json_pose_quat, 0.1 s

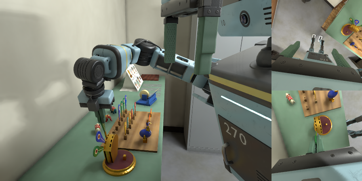R 510 -249 233, -12 -30 -95, -93 37 0, 3. L 365 95 486, 0 0 -100, 0 -100 0, 110. Base. Camera 503 379 525, -18 -94 -28, -98 20 -1
{"right": {"position": [0.510, -0.249, 0.233], "rotation": [0.138, 0.555, -0.815, 0.091], "gripper": 0.003}, "left": {"position": [0.365, 0.095, 0.486], "rotation": [0.001, 1.000, 0.001, 0.001], "gripper": 0.110}, "base": [0.000, 0.000, 0.000]}

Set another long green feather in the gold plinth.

{"right": {"position": [0.508, -0.251, 0.229], "gripper": 0.000}, "left": {"position": [0.365, 0.094, 0.486]}}
